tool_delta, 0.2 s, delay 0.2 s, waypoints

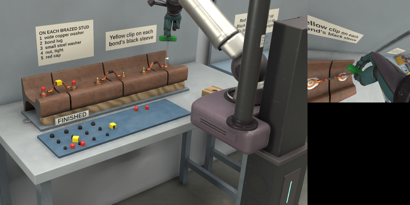R 86 497 1828, 0 100 -1, -3 1 100, 14, tips 15 33 124, 23 61 125, 7 62 124, -10 43 56, -22 42 51. Base. Camera 1539, 2 41 91, 100 -4 0

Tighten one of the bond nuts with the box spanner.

R502501502499500565486t504529488i498484494m499488495r500500500l501499500 B499500500
